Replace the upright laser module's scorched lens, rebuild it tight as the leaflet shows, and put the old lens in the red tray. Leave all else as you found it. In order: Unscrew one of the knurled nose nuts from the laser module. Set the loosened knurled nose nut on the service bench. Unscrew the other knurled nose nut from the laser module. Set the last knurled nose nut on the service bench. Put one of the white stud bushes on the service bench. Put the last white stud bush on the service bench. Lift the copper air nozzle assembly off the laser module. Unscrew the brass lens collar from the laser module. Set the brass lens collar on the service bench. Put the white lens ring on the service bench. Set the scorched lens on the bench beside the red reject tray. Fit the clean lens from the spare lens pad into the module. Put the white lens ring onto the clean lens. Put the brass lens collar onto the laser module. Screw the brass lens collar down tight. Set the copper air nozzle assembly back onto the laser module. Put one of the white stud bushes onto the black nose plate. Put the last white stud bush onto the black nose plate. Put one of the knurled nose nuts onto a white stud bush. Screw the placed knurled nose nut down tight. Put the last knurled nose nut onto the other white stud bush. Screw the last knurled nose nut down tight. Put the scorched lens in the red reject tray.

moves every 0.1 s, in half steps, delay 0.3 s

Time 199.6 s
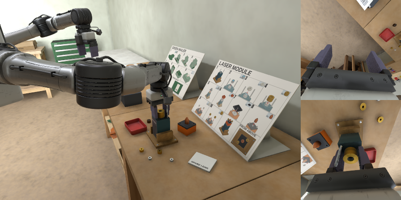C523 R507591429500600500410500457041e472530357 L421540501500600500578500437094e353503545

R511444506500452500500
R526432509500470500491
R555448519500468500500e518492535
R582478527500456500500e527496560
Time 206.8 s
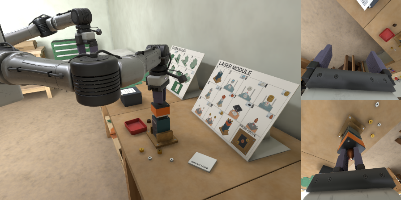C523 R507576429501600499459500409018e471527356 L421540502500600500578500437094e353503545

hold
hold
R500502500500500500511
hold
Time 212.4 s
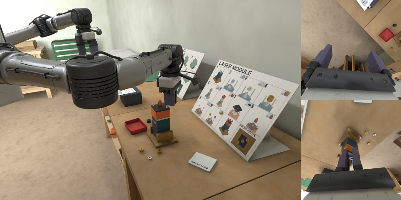C523 R517575420500600500459500409012e470528353 L421540502500600500578500437094e353503545

hold
hold
R500506498
R500512498
R500512498
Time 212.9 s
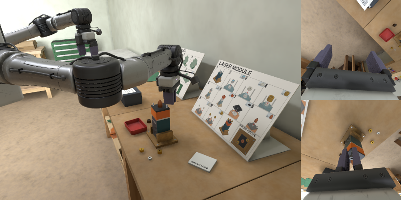C523 R517576425500600500459500409012e472529357 L421540501500600500578500437094e353503545

R500510500
R500508500
R500510500
R500512500
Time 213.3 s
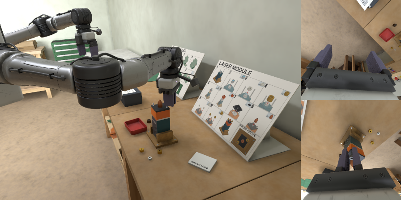C523 R517578425500600500459500409012e472529357 L421540502500600500578500437094e353503545

R500514500
R500510500
R500506500502500498510
R502502500502500498509
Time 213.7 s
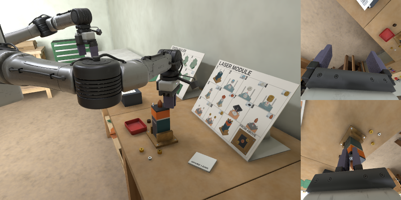C523 R517580425500600500459500409012e472529357 L421540502500600500578500437094e353503545

R500500500500500500500
hold
hold
hold
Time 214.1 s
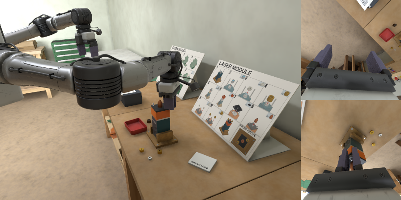C523 R517581425501600500459501409012e472530356 L421540501500600500578500437094e353503545

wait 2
R500480500
R497462495500498500503
R483464479500494500500
R464482459500488500500
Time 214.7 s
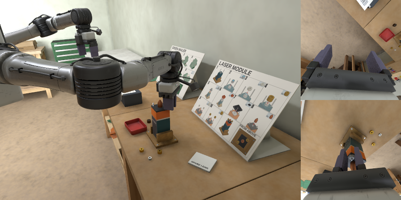C523 R517581425500600500459500409021e472530357 L421540502500600500578500437094e353503545

R446510438500484500500
R435536424500480500500
R434560422500480502500e448474427
R437576428500482502500e452478441
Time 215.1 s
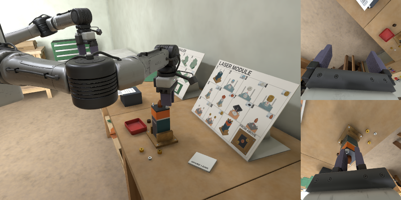C523 R513575420501600500463500407024e469527351 L421540502500600500578500437094e353503545

R446590438500484500500e465486460
R454600448500486500500e479490478
R468606464500490500500e497502497
R481600478500494500500e510512510
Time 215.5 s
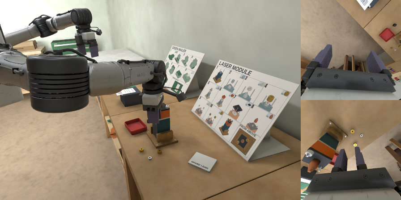C523 R500587405500600500476500403024e458522337 L421540501500600500578500437094e353504545

R492578490
R497554497
R500528500
hold
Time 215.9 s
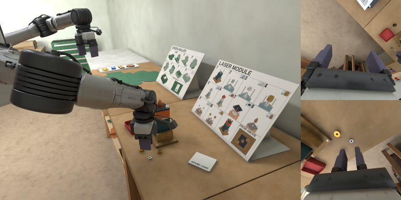C523 R493608397500600500484500401024e457521335 L421540501500600500578500437094e353503545

hold
hold
hold
R500508500
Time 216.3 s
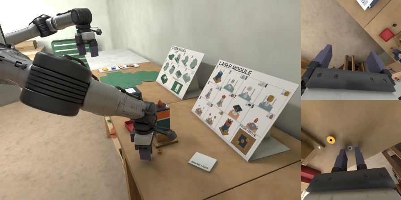C523 R492616396500600500484500401024e459523337 L421540502500600500578500437094e353503545

R500516500
R500518500
R500514500500500500485
R500508500
hold
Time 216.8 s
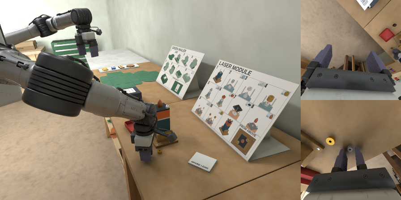C523 R492618396500600500484500401024e459524338 L421540501500600500578500437094e353503545

hold
hold
hold
hold
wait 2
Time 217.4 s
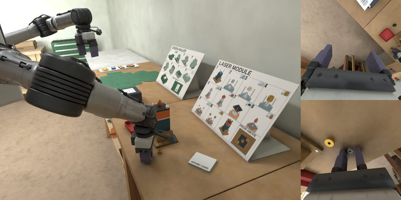C523 R492619396500600500484500401024e460524339 L421540502500600500578500437094e353503545

hold
hold
R500500500500500500496
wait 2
R500480500
R500456502500498500500
R502428510500496500500
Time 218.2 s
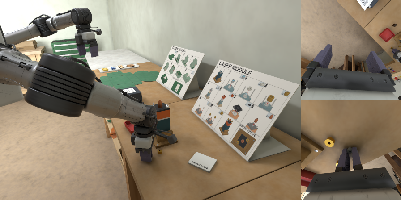C523 R492619396500600500484500401012e460524339 L421540502500600500578500437094e353503545

R503410522500494502500
R506398538500490502500
R507398552498486500500
R510404567498482500500
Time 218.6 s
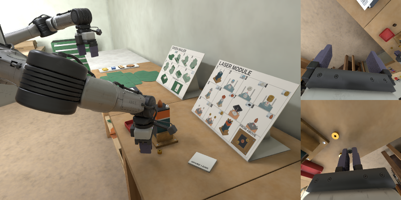C523 R492608398501600501486501401012e458522336 L421540501500600500578500437094e353503545

R512412577500478500500
R514424585500476500500
R515436587500476500500
R511456581500480500500
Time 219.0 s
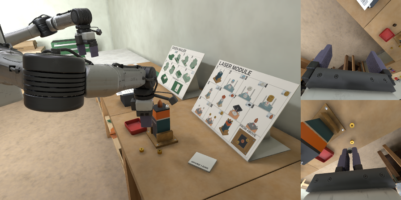C523 R494587409500600500497500400012e458521337 L421540501500600500578500437094e353503545

R510474567500482500500
R508496545500488500500
R504510526500492500500
R501510512
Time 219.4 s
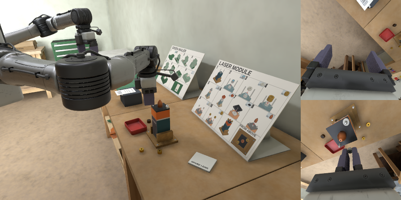C523 R497575426500600500513500401012e467526348 L421540502500600500578500437094e353503545

hold
hold
hold
R500506498
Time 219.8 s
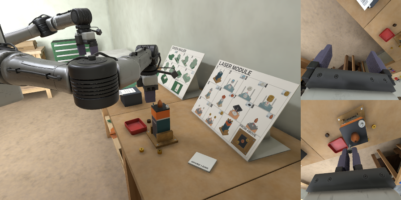C523 R498576432500600500518500402012e471528354 L421540501500600500578500437094e353503545

R500510498
R500512500
R500510500
R500510500
R500510500
